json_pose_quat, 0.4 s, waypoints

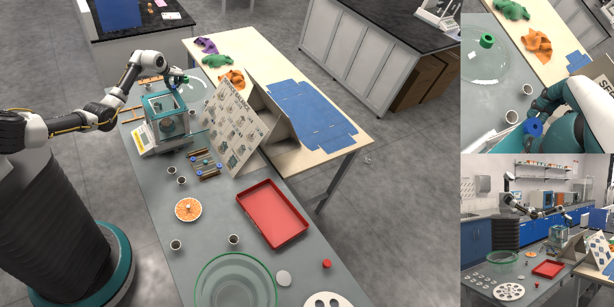R 677 -360 249, 0 0 -100, 93 -36 1, 19, tips 15 29 124, 24 63 125, 6 63 125, -9 40 62, -21 39 56. Base. Camera -349 -898 1123, 63 14 -76, 29 -95 6
{"arm": {"position": [0.677, -0.360, 0.249], "rotation": [0.003, 0.824, 0.566, 0.001], "gripper": 0.019, "thumb": [0.015, 0.029, 0.124], "index": [0.024, 0.063, 0.125], "middle": [0.006, 0.063, 0.125], "ring": [-0.009, 0.040, 0.062], "little": [-0.021, 0.039, 0.056]}, "base": [0.000, 0.000, 0.000]}

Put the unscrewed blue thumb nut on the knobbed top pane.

{"arm": {"position": [0.666, -0.385, 0.284], "rotation": [0.011, 0.834, 0.552, 0.006], "gripper": 0.004, "thumb": [0.015, 0.041, 0.121], "index": [0.023, 0.057, 0.123], "middle": [0.006, 0.058, 0.123], "ring": [-0.010, 0.040, 0.058], "little": [-0.021, 0.040, 0.053]}}
